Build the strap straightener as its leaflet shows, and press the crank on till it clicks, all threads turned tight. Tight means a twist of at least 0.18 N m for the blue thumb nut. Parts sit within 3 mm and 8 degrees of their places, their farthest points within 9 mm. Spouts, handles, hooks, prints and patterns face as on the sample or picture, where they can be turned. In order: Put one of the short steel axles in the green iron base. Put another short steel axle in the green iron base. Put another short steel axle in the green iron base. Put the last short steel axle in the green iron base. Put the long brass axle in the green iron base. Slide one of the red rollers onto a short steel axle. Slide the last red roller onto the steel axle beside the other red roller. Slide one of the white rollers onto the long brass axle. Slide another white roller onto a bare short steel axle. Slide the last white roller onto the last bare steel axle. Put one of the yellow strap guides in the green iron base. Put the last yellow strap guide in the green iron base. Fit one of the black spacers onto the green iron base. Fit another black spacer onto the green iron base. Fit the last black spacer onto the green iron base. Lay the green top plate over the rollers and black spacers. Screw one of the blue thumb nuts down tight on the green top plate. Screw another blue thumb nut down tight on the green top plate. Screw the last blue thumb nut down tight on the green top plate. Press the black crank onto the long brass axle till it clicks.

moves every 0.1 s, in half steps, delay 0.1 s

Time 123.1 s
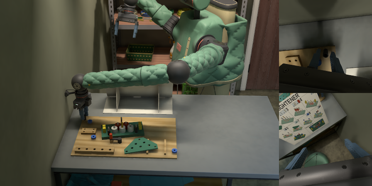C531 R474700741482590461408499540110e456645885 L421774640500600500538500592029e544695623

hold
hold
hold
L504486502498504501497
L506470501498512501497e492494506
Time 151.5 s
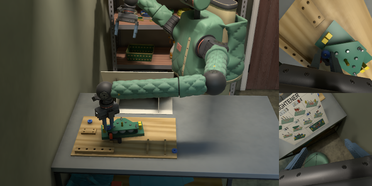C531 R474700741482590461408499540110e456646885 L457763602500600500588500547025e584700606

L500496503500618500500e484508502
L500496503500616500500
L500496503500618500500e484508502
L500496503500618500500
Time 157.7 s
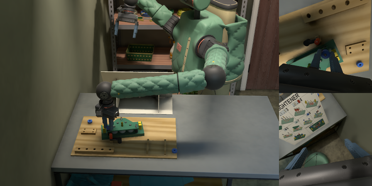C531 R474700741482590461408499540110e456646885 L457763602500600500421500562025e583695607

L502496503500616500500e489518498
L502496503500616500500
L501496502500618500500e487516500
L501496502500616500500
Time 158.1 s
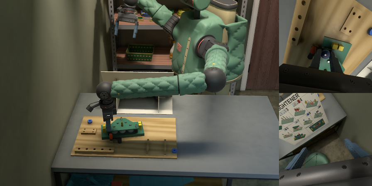C531 R474700741482590461408499540110e456646885 L457763602500600500494500600025e583697607

L501496502500618500500e487516500
L501496502500618500500
L501496502500618500500e486510501
L501496502500616500500
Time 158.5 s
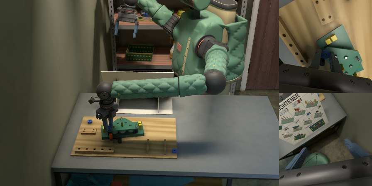C531 R474700741482590461408499540110e456646885 L457764602500600500577500564025e584700606

L501496502500616500500e486512501
L501496502500618500500
L501496502500618500500e484508502
L501496502500618500500
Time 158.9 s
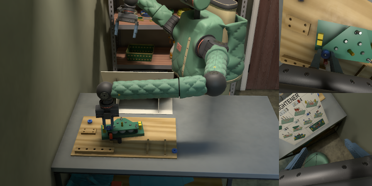C531 R474700741482590461408499540110e456646885 L457764602499600500600501498025e584702606

L501496502499618498500
L501496502499604498500e484510502
L500496503500582500500
L500496503500552500500
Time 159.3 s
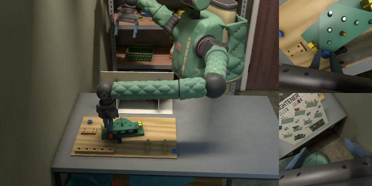C531 R474700741482590461408499540110e456646885 L457764602500600500567500426025e584704605

L501496502500524500500
hold
hold
L500496503500500500510
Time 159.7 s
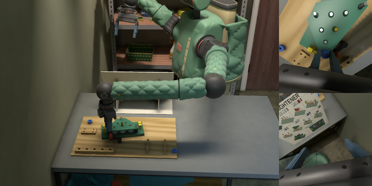C531 R474700741482590461408499540110e456646885 L457764602500600500547500412025e584704605

L500496503500500500504
hold
hold
L502496503500496500500
L502494503500476500500
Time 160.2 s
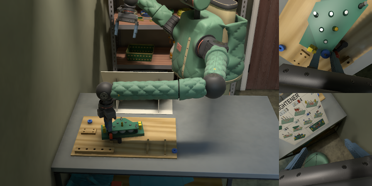C531 R474700741482590461408499540110e456646885 L457764602500600501547500412029e584704605

L502494503498452501500e485494504
L500496503498420501500
L500496503500396500500e484492505
L501496502500384500500
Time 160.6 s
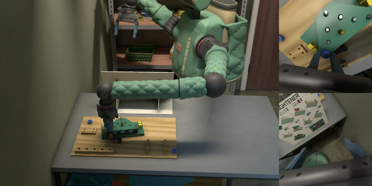C531 R474700741482590461408499540110e456646885 L457764602500600500579500439029e584703605

L501496502500384500500e488494504
L501498502500382500500
L501496502500382500500e484494505
L501496504500384500500
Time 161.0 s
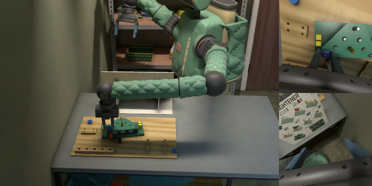C531 R474700741482590461408499540110e456646885 L457764602499600500600500507029e584701606

L501494504500384500500e484492505
L501494502500384500500
L501494502500384500500e484492505
L501498502500382500500
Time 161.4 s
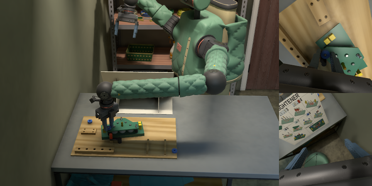C531 R474700741482590461408499540110e456646885 L457763602499600500563500578029e584699606

L501496502500382500500e484494505
L501496502500384500500e482490506
L501496502500382500500
L502496503500384500500e484494505
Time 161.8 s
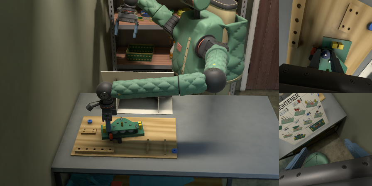C531 R474700741482590461408499540110e456646885 L457764602500600500483500599029e583697607

L502496503500382500500
L501494504500382500500e482490506
L501496502500384500500
L501494502500386500500e483486508
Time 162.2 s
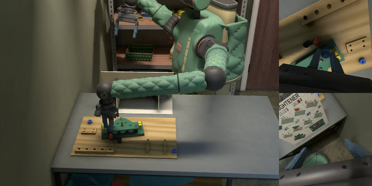C531 R474700741482590461408499540110e456646885 L457764602500600500411500545029e583694607

L501498502500382500500
L500496503500382500500e483488508
L501496502500388500500
L501494504498408501500e485490506
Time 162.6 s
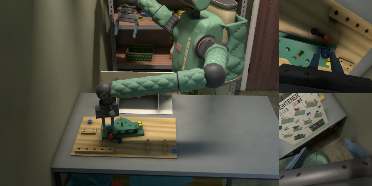C531 R474700741482590461408499540110e456646885 L457764602500600500404500473029e583692608

L502498503500430500500
L501496504500462500500
hold
hold
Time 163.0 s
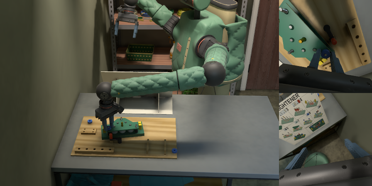C531 R474700741482590461408499540110e456646885 L457764602500600500429500430029e582690609

L501496502500500500493
hold
hold
hold
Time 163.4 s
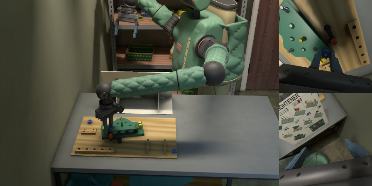C531 R474700741482590461408499540110e456646885 L457764602500600500429500429025e582690609

L501496502500504500497
L501496502500524500500
L501496502498550501500e486508501
L501496502500580500500
L501496502500602500500e486518498
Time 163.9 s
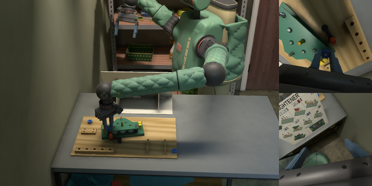C531 R474700741482590461408499540110e456646885 L457764602500600500418500442025e583691609

L501496502500614500500
L501496502498616501500e489516498
L501496502498620501500
L501496502500616500500e487516500
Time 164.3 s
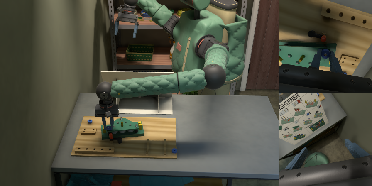C531 R474700741482590461408499540110e456646885 L457764602500600500403500525025e583694607

L501496502500616500500
L500496503500618500500e487516500
L500496503500616500500
L500496503500618500500e486512501
